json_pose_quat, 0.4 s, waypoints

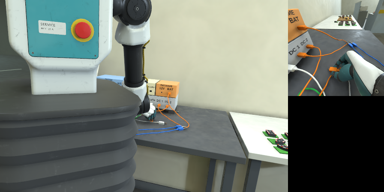R 415 -492 17, 41 -46 -79, -75 -67 0, 3, tips 14 35 125, 16 59 126, 7 46 63, -10 43 55, -22 42 51. Base. Camera -564 31 395, 88 -42 -23, -42 -91 6
{"arm": {"position": [0.415, -0.492, 0.017], "rotation": [0.132, 0.864, -0.386, 0.296], "gripper": 0.003, "thumb": [0.014, 0.035, 0.125], "index": [0.016, 0.059, 0.126], "middle": [0.007, 0.046, 0.063], "ring": [-0.010, 0.043, 0.055], "little": [-0.022, 0.042, 0.051]}, "base": [0.000, 0.000, 0.000]}

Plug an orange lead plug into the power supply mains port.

{"arm": {"position": [0.415, -0.492, 0.014], "rotation": [0.131, 0.865, -0.386, 0.294], "gripper": 0.012, "thumb": [0.015, 0.026, 0.124], "index": [0.016, 0.067, 0.125], "middle": [0.006, 0.044, 0.071], "ring": [-0.010, 0.041, 0.063], "little": [-0.021, 0.040, 0.057]}}
